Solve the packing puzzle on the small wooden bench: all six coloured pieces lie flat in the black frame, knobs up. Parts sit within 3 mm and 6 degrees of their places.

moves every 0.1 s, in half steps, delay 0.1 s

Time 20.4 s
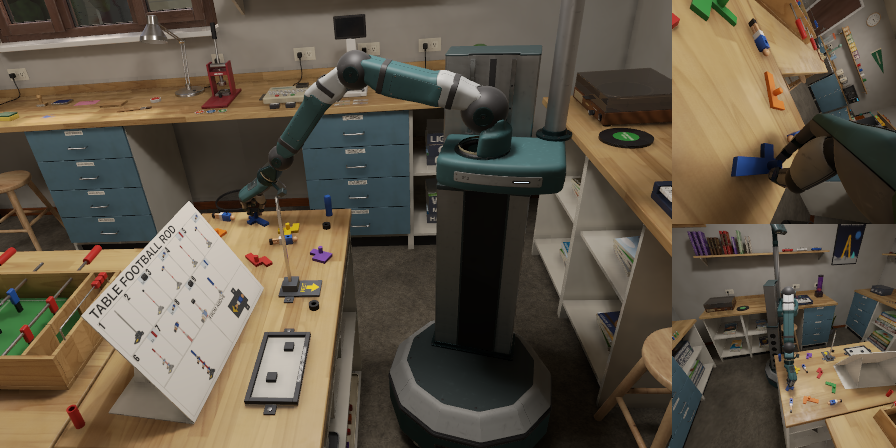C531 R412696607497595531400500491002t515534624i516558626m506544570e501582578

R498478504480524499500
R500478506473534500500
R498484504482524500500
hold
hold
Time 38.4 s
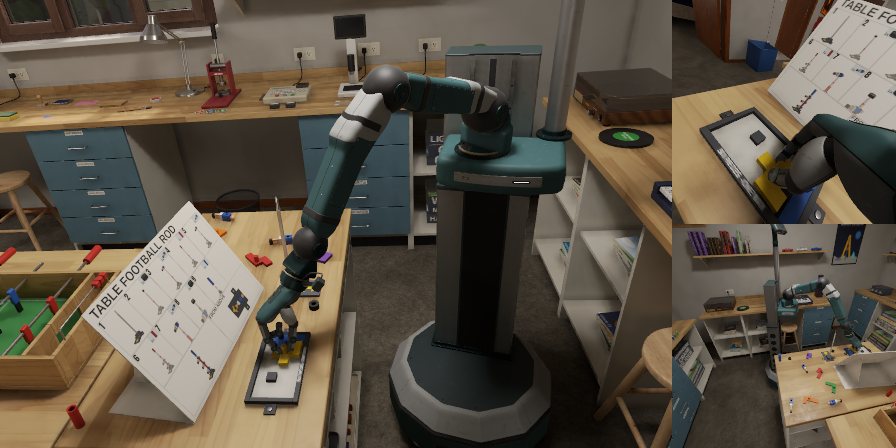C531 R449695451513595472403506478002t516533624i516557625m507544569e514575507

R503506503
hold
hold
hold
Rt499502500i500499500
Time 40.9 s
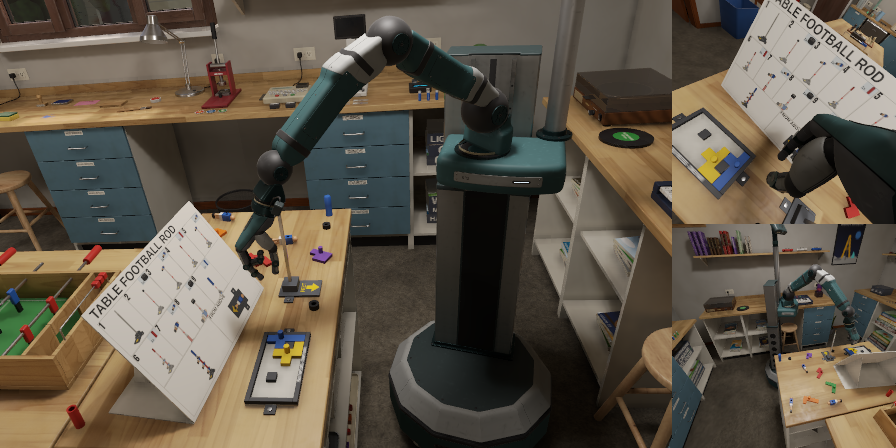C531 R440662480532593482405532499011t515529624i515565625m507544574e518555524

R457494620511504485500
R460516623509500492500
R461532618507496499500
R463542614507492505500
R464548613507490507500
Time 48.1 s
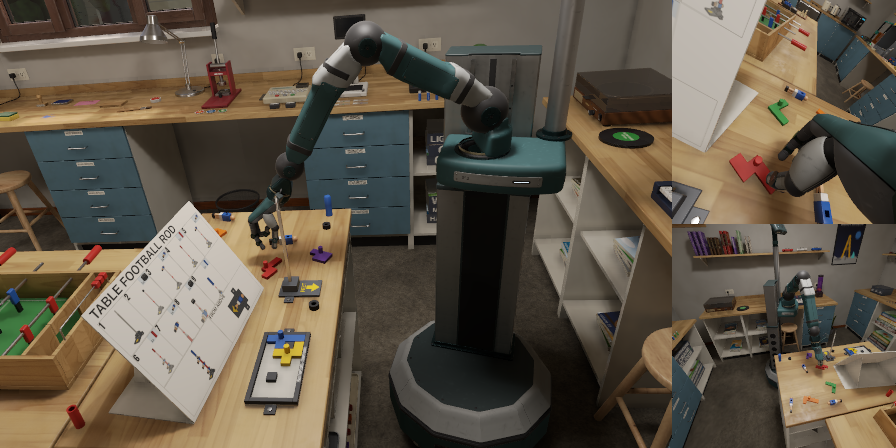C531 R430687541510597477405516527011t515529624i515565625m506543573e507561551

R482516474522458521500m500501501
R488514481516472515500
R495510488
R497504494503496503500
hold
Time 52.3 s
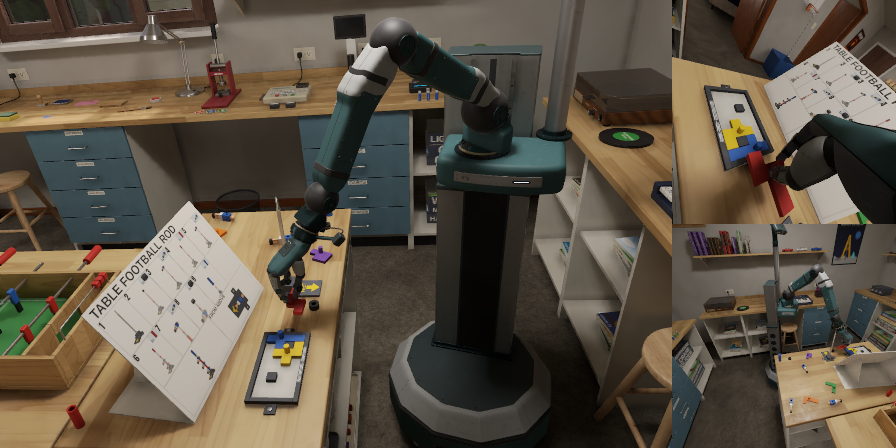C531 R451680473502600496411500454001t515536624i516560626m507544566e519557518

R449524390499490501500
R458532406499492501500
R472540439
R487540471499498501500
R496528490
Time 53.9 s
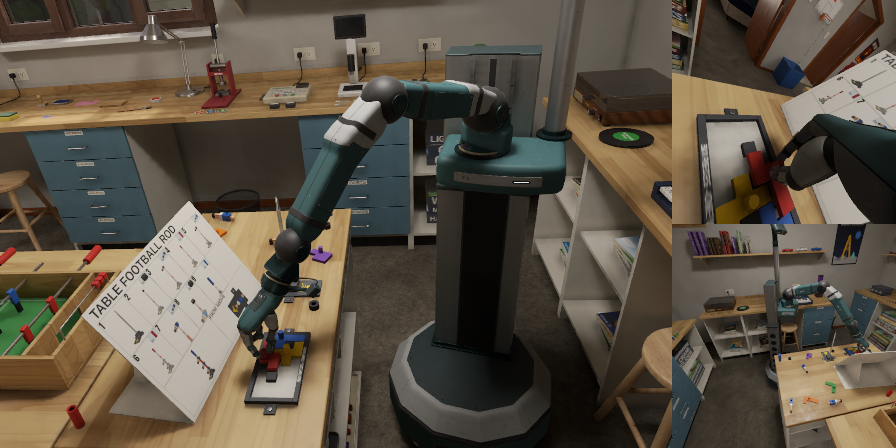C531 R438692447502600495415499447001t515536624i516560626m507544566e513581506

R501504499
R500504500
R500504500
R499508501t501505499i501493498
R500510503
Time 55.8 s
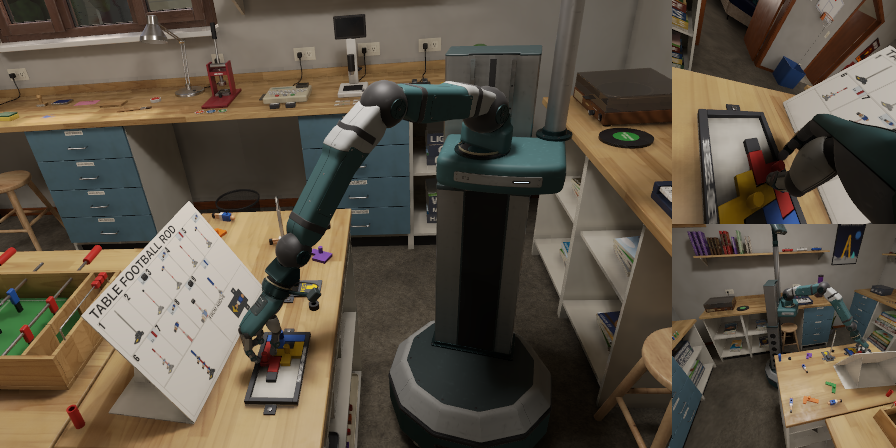C531 R439695447502600495415499447012t515528625i515566625m507545569e512583506

Ri500499500m499500502
R500486503
R498464507501502499500m500500502
R493446531502506496500
R482440567502516490500m500500502
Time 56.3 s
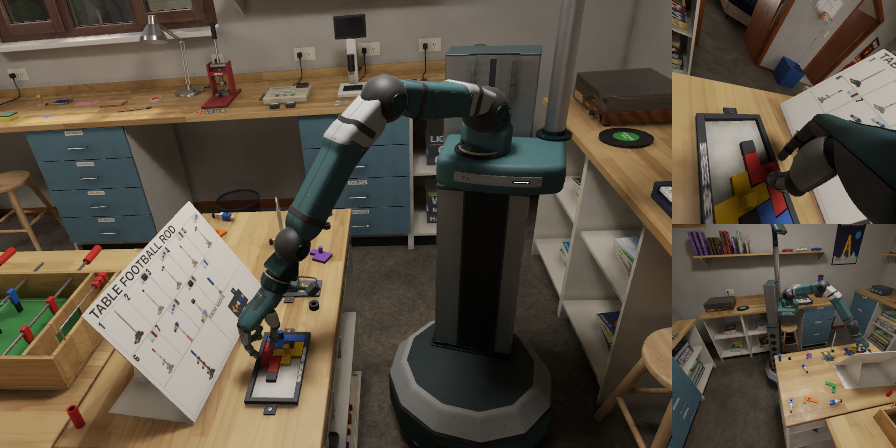C531 R438690448503600496415500447012t515528625i515565625m506544572e513580506

R472442598504524486500
R467450616505528482500m500499501
R467454624505530482500m500499501
R467456627505530482500
R465458628504532480500
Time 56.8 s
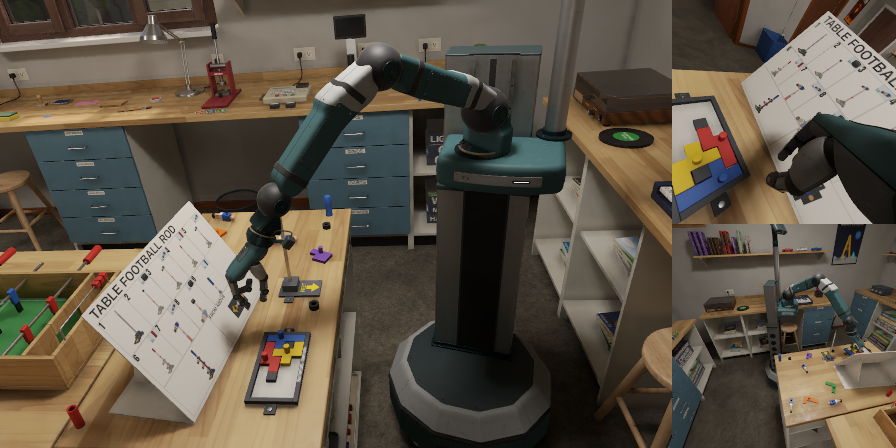C531 R432676475515599496406513468011t515528625i515565625m506543574e512567519

R464458630504532480500
R462458631504532480500
R463458633502532482500
R463458633501534483500
R462460631500536482500
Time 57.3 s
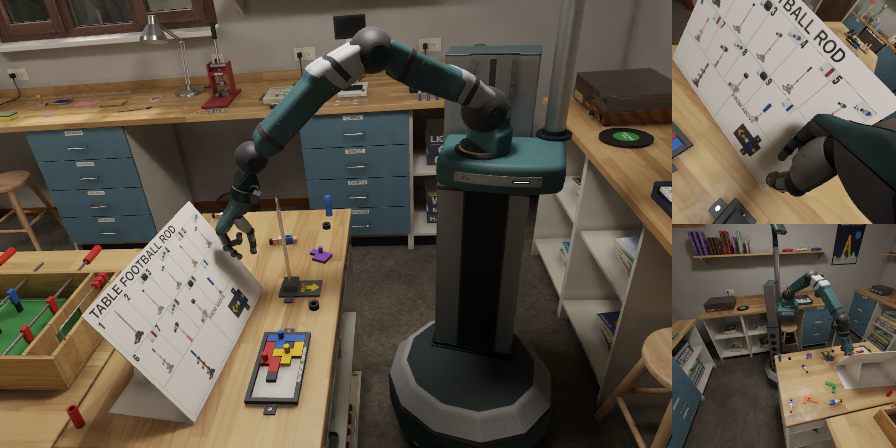C531 R424665508529595491404529497011t515528625i515565625m506543574e509561534

R447468623496544487500
R428480611490554495500
R409494590484564506500
R396508567479568516500
R398534549478564520500
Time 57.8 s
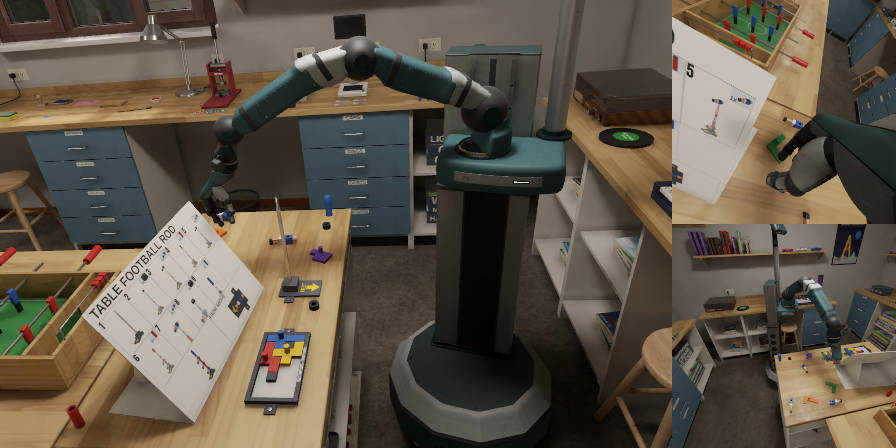C531 R406659535524592469414535538011t515528625i515565625m506543574e503568548

R412570536479556519500
R436600525484538515500
R467618514492520510500
R488608505
R499586501
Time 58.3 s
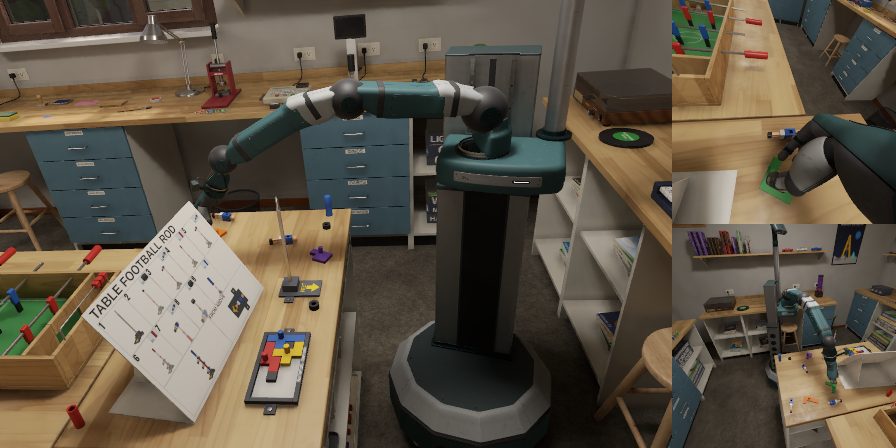C531 R388681541500588452429533562011t515528625i515565625m506543574e494592552

R500554500500500503500
R501524499
hold
hold
R500502500
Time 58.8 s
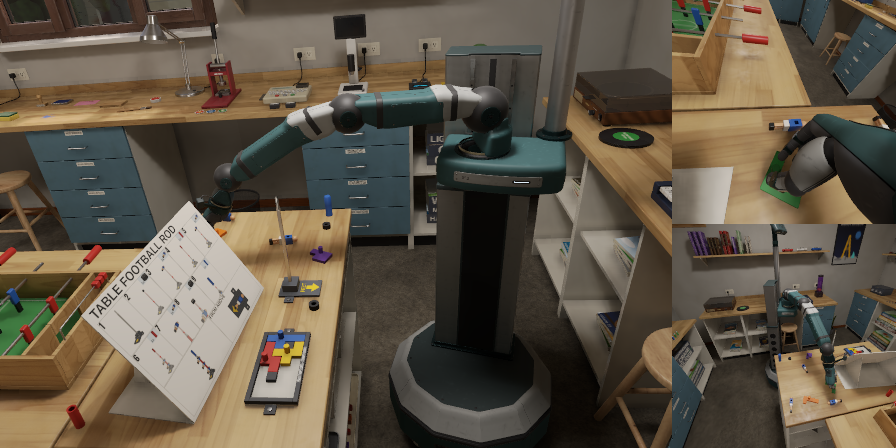C531 R388690541499588452428533562011t515528625i515565625m506543574e493601552

hold
hold
hold
R500512500
R499524501t500506500i500495500
R499528501
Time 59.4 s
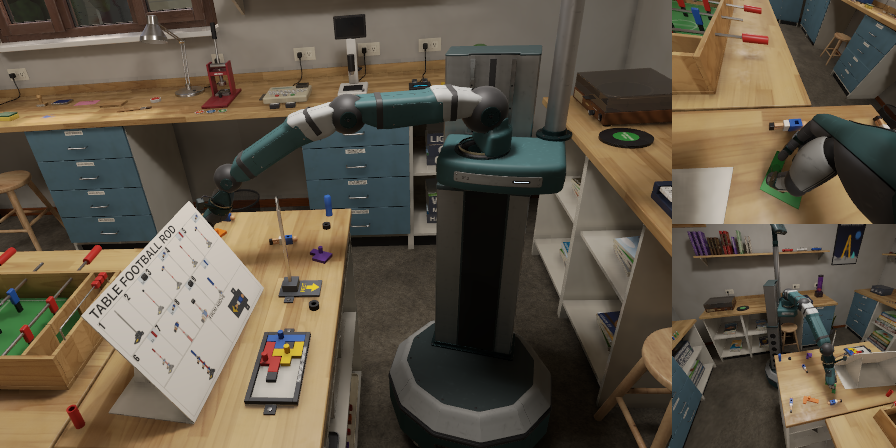C531 R388691541499588452428533562011t515528625i515565625m506543574e493602552

R500522500t500506500i501495500
R500514500t500506500i501495500
Rt500503499i500498499
Rt501506498i501495498m500500498
Rt501506497m500500497
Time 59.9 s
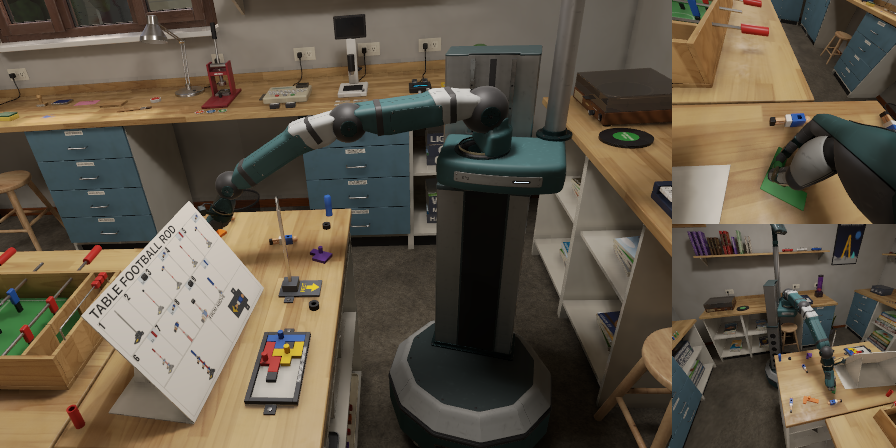C531 R388696541499588452428533562002t515534625i516559626m506543574e493607552

R500494500t500505498i500497499m500500497
R500486500m500500497
R500474500m500500497
R501470499t501504499i501496499m500500497
R500478500
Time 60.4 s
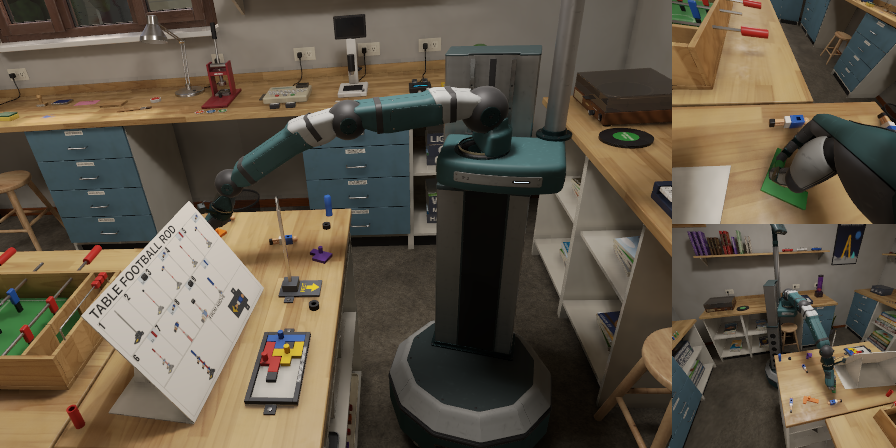C531 R388694541499588452428533562002t515535624i516560625m506544570e493604552

R500492500
R500498500
hold
hold
R505490506496510496500
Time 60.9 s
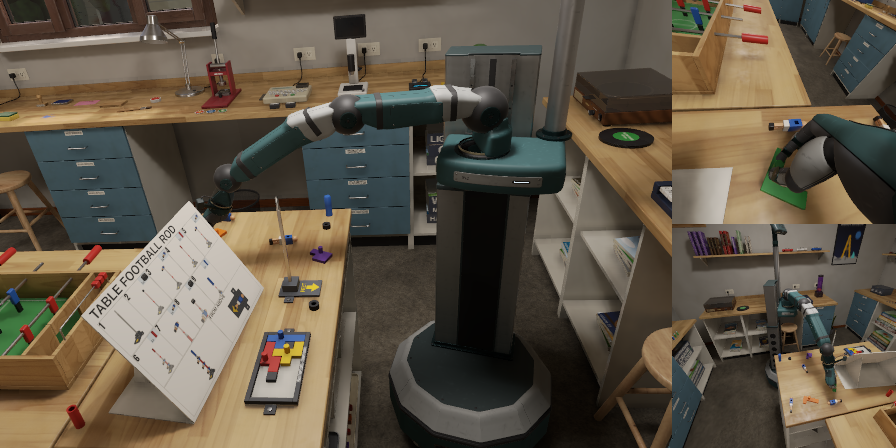C531 R388691541499588452428533562002t515535624i516560625m506544568e493602552

R514480512490522492500
R524472521484540485500
R533470527480554481500
R537470532479562476500
R538470533480566475500
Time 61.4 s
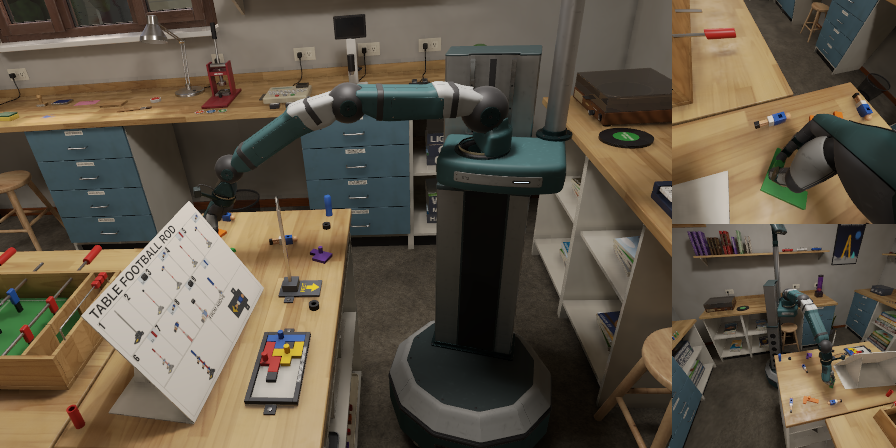C531 R392686545493583444450546574002t515535624i516560625m506544568e494594554

R541468533482568474500i500495499
R542468532484570474500t501505499i500494499m500500499
R544466531487570474500t501506499i501493498m500500498
R542468529490570474500
R540474520494570473500m500501498
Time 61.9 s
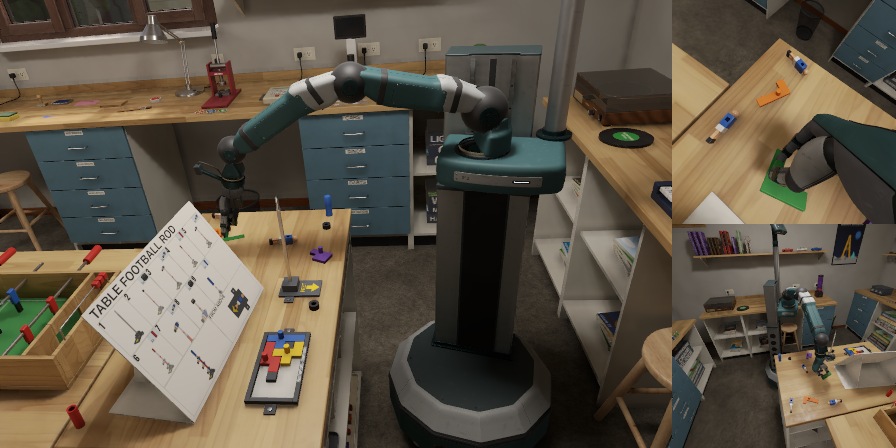C531 R402677553474577442512562578002t515535624i516560626m506544567e497582556

R541486506496570471500t501507498
R539512481500570470500
R541538455506568471500
R537564434509560471500
R531572429511550474500
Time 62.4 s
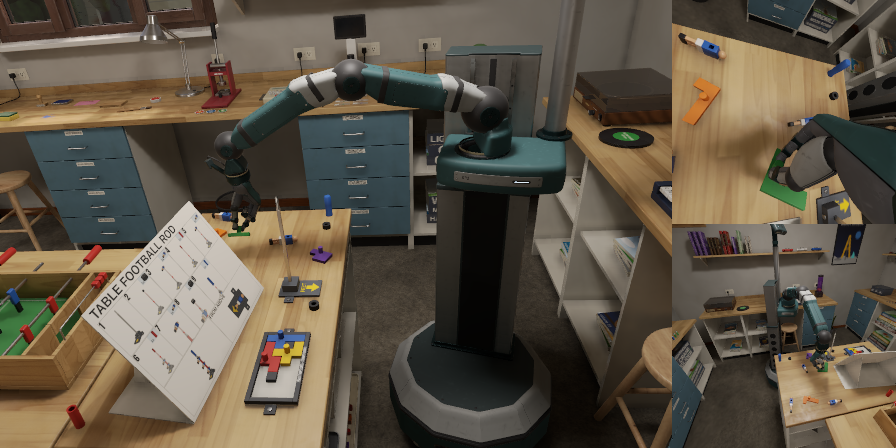C531 R412678552462584462569553550002t515535624i516560625m506545565e496583554

R521568443511534482500
R513556464508520490500t500504499i500495499
R508542485503510494500t500503499m500499501
R503530497t500502499i500496499
R499518501t500501500i500499500m500500501
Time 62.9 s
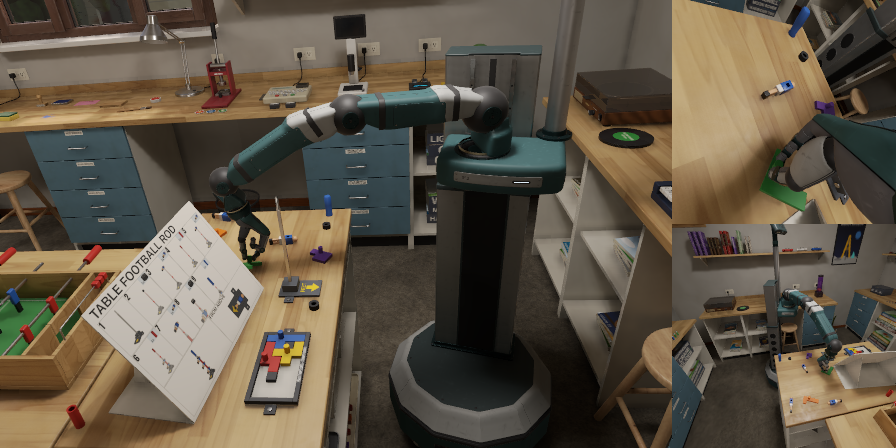C531 R418694540467592480587538531002t515535624i516560626m506544566e494601546

R499508501500500500500t500501500i500502500m500501499
Rt500499500i500504500m500501499
Rt500497500i500506500
hold
Rt501498499
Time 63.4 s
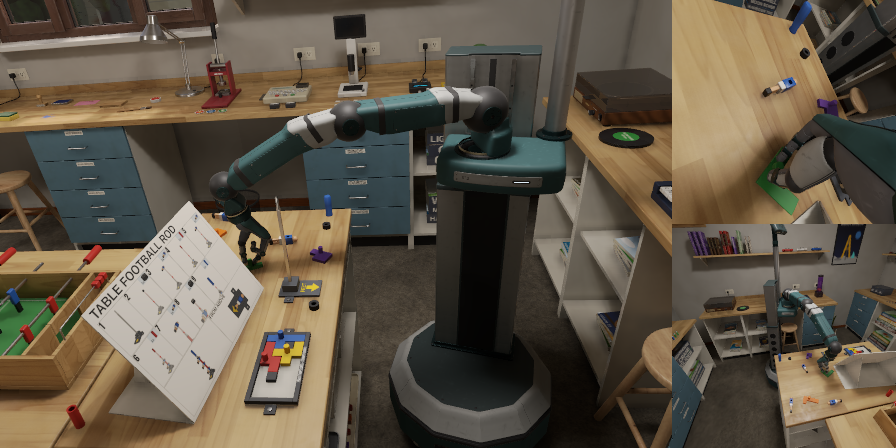C531 R417696540467592480587538531007t515532625i516561625m506545565e493604546

Ri500504500
Ri499505501
hold
hold
Ri500505500
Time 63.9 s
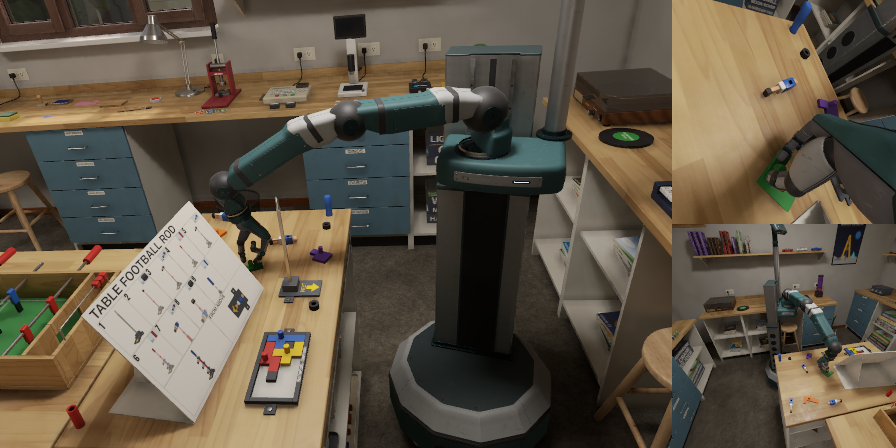C531 R417696540467592480587538531010t516530624i516564625m506545565e493604546

R500498500
R500478500498494504500i500505501
R499454501495484507500
R496436504491464517500t500499500i500498500m500499503
R493432507487446525500i500496500m500499505
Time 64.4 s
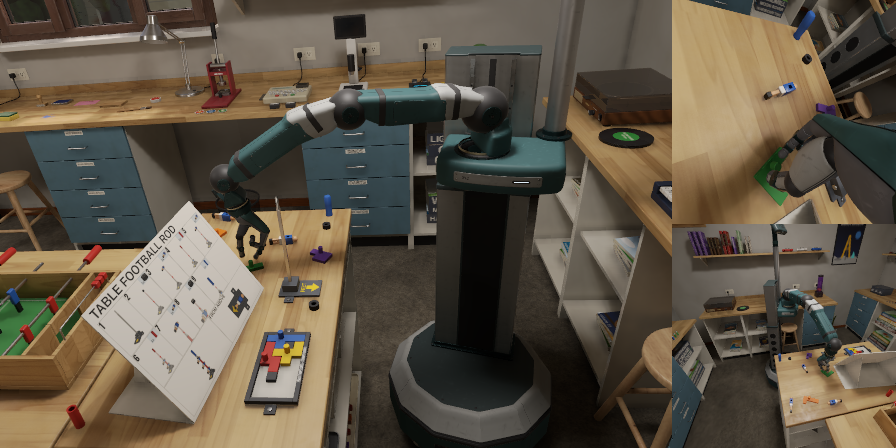C531 R417690540465590475583542537012t516530624i516569626m506545565e494597546

R490430507489434529500t499499501m500500506
R488432505493430531500m500500505
R486434505497428532500m500499503
R486434505501428531500m500500502
R487440504507428532500m500500502
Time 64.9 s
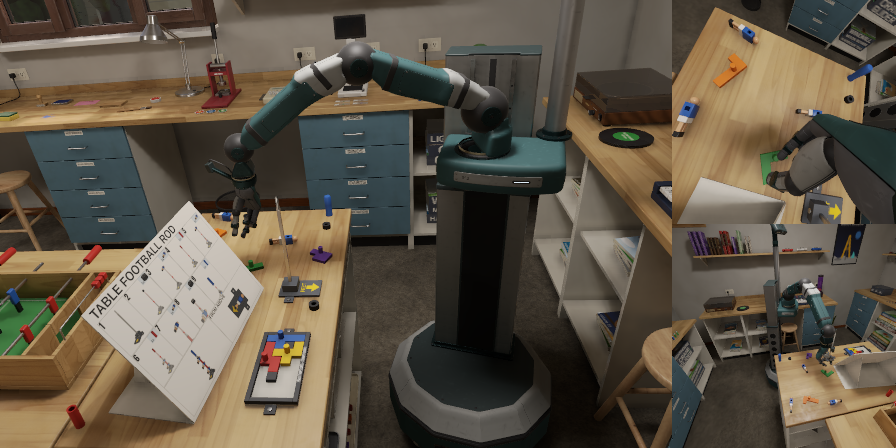C531 R414671540467578447534563570011t515529625i516566626m507543573e501571549

R487452501511430533500
R492476500514430533500
R497502500518430532500
R504532502524432532500
R508554500527434533500
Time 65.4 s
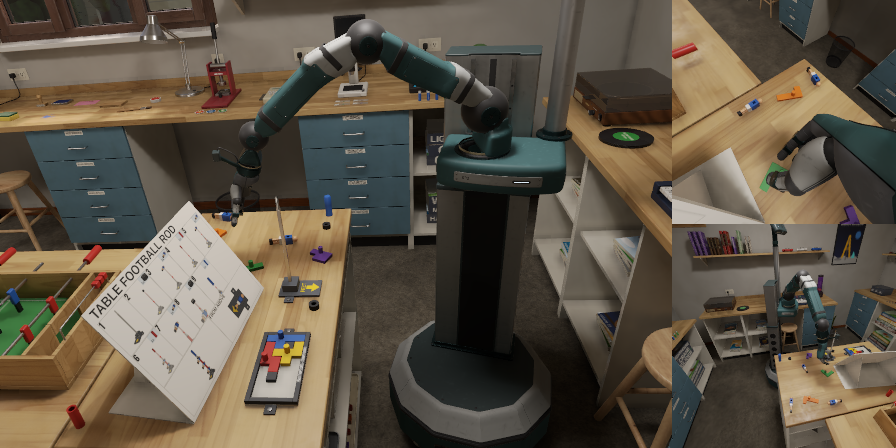C531 R412665540482578440467553578011t515529625i516565626m507543574e507560552

R511568498529436533500
R513572496534438531500
R514572498537440532500
R513568496535446530500
R513558496530460524500
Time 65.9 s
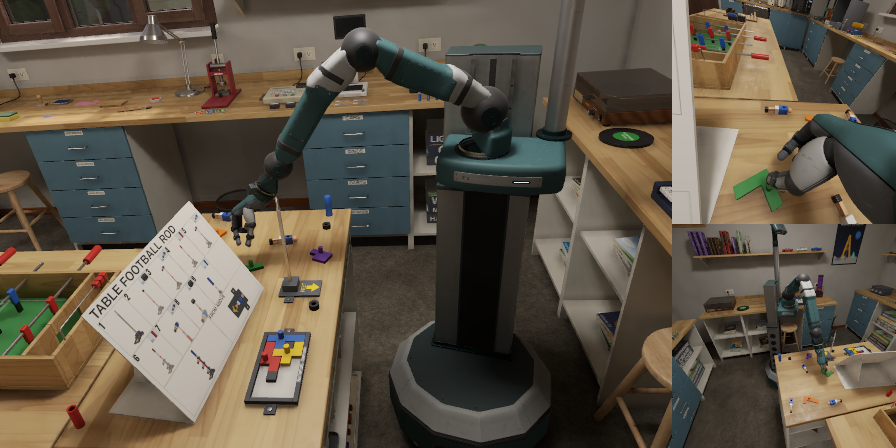C531 R416683541489590457417515554011t515529625i516565626m507543574e505564552

R510542496520472517500
R506522497511486509500
R501510499
R499502499500500500500
hold
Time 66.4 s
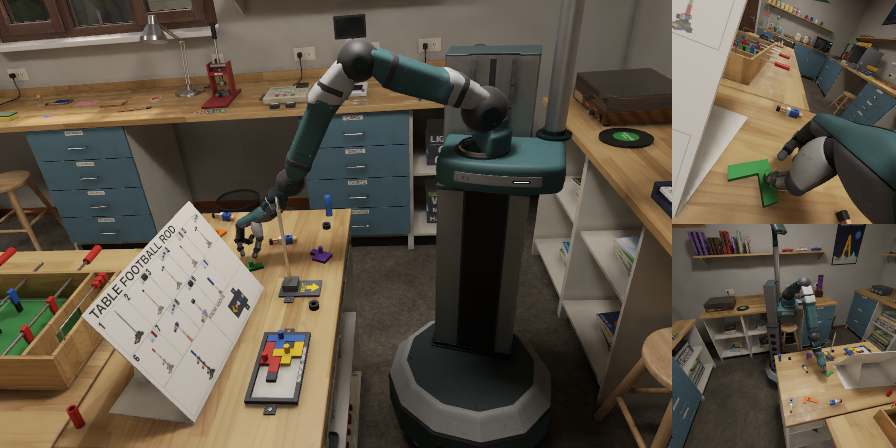C531 R417691540486593467408500539011t515529625i516565626m507543574e502570551

R500498500
hold
hold
hold
R503512494496504501500
R508522490493506504500t500506500i500493500
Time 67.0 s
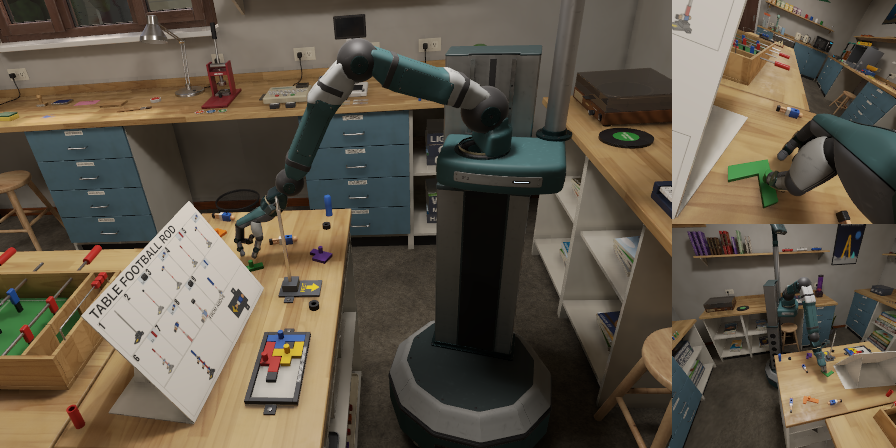C531 R417690540486593467408500539011t515529625i516565626m507543574e502570551

R506528492494506503500
R503526497t500506499i500493499
R501516499t500506499i501493499
Rt500503499i500496499
Rt500504499i501495499m500500498
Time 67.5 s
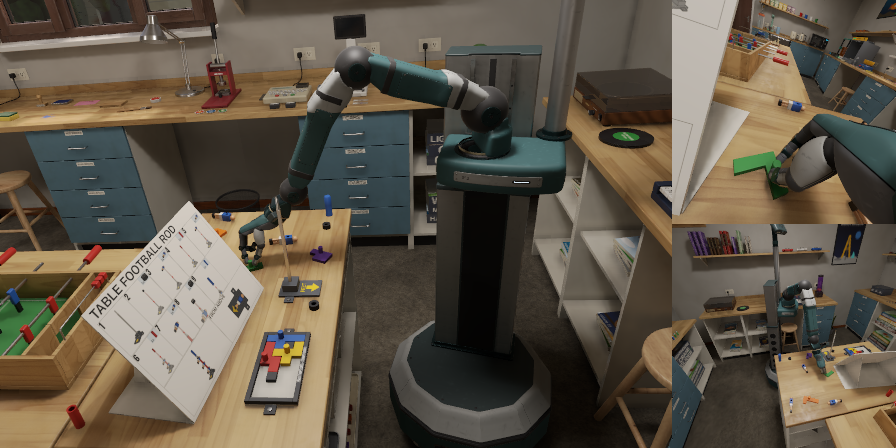C531 R418696539483592464410500543002t515534625i516559626m507544574e500574550

Rm500500497
R499500499509492498500m500500497
R497500497516480494500m500500497
R495500494527468492500
R496500493534458490500
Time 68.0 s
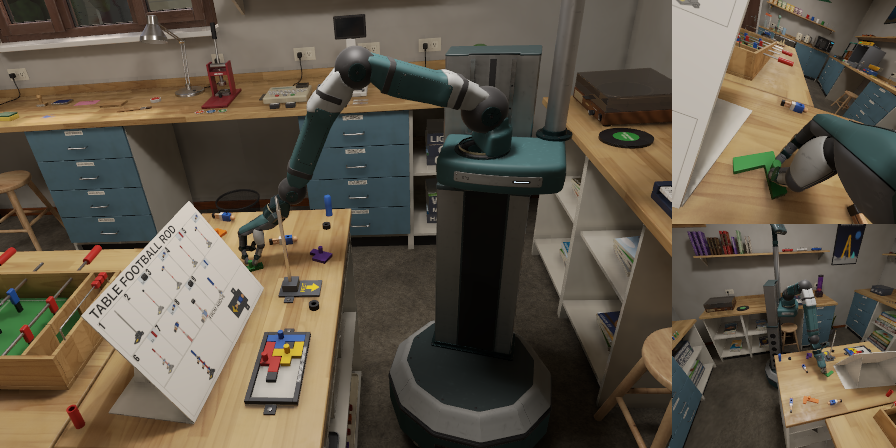C531 R418696539487594468407500537002t515534625i516558626m507544571e500573550

R496500493539452492500
R499500493538448495500
R499500493537448499500
R500500492538448503500
R502500490536448508500
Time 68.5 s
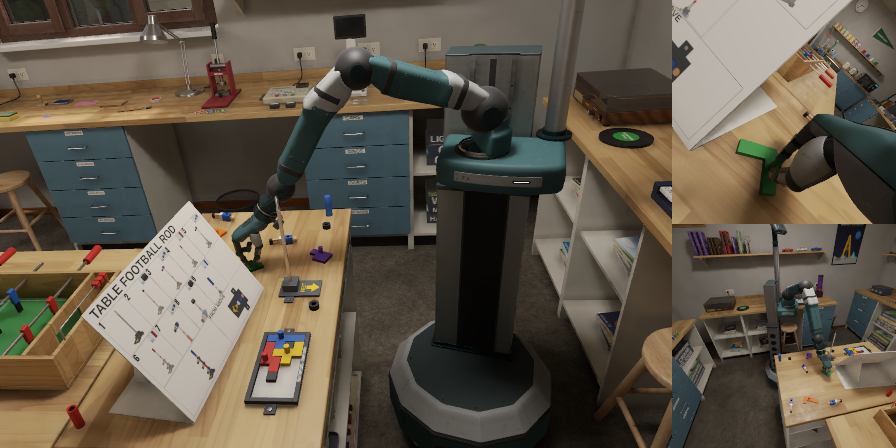C531 R418696538500600499400500494002t515534625i516558626m507544570e500574548

R503500492535452509500
R503502494528462510500
R503500497519474507500
R501492499507490502500
R500484500494508497500
